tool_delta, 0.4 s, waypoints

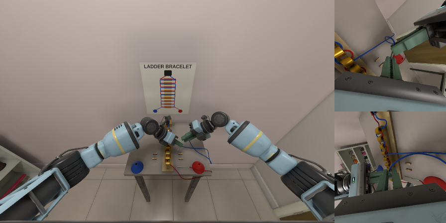R 95 500 365, -71 71 1, 71 71 0, 12. L 66 517 344, 71 70 0, 50 -50 -71, 3. Base. Head 0 40. Camera 621, 0 64 77, 100 0 0

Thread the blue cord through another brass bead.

R500500500500500500488 L500500500500500500497
